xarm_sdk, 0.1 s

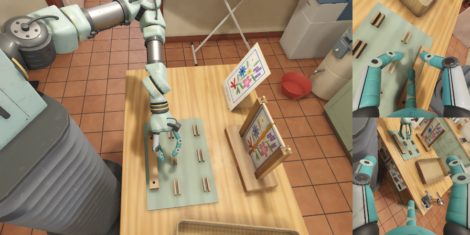R 329 -236 373, 24 80 -55, 96 -27 2, 142, tips 0 -82 147, 71 41 147, -71 41 147. L 399 244 104, 42 -53 -74, -3 -82 57, 42, tips 0 29 147, 25 -14 147, -25 -14 147. Base. Camera 565 -2 802, -25 48 -84, 88 48 1
right.set_servo_cartesian([329.0, -236.4, 373.0, 177.4, -56.7, 76.5])
right.set_gripper_position(850)
right.move_thumb(0.0, -81.8, 146.7)
right.move_index(70.7, 40.8, 146.7)
right.move_middle(-70.7, 40.8, 146.7)
left.set_servo_cartesian([399.2, 243.7, 103.5, 142.2, -20.9, 13.4])
left.set_gripper_position(251)
left.move_thumb(0.0, 29.0, 146.8)
left.move_index(24.9, -14.3, 146.7)
left.move_middle(-25.5, -14.2, 146.7)
base.move(0.0, 0.0, 0.0)

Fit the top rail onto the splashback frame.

right.set_servo_cartesian([329.2, -236.4, 373.0, 177.3, -56.7, 76.5])
left.set_servo_cartesian([351.2, 224.4, 83.5, 141.1, -20.0, 12.5])
left.set_gripper_position(253)
left.move_thumb(0.0, 29.1, 146.8)
left.move_index(25.3, -14.8, 146.8)
left.move_middle(-25.6, -14.2, 146.6)
base.move(0.1, 0.3, 0.0)
